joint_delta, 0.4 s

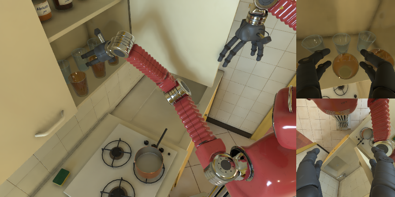R joints 160 -8 -117 47 -16 115 145, 321 62 1779, 0 0 -100, 0 100 0, 126, tips 18 -74 147, 18 74 147, -18 74 147, -18 -74 147. L joints 99 4 41 76 131 93 -120, 579 612 1725, 69 47 -55, 57 -82 0, 76, tips 18 45 147, 18 -47 147, -18 -47 147, -18 47 147. Torso joints 760. Camera -200 576 2232, 66 -18 -73, -27 -96 0

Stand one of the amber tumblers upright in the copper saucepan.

L488495504516503500494482t500492500i500510500m500510500r500490500
